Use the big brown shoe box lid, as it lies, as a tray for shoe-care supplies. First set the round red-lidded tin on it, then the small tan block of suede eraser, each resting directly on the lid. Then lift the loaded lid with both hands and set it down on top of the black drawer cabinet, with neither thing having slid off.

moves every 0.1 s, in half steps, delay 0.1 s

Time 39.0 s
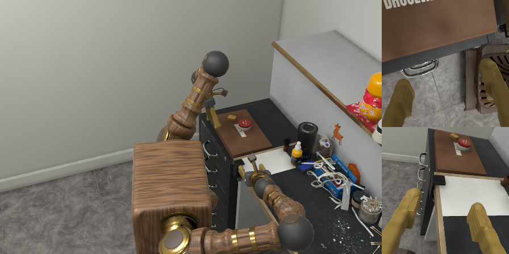C538 R549787545491544589600500510060e558732427 L519797628528594482530474408085e512696582

hold
hold
hold
hold
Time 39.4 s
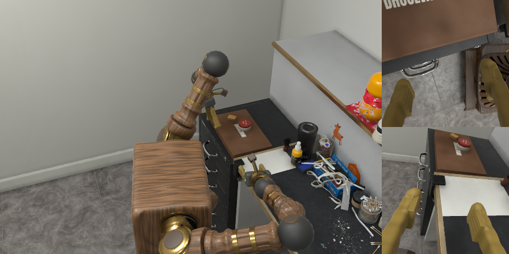C538 R549787545491544589600500510060e558732427 L519797628528594482530474408085e512696582

hold
hold
hold
hold
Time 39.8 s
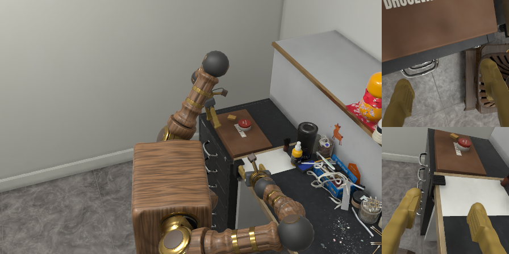C538 R549787545491544589600500510060e558732427 L519797628528594482530474408085e512696582

done
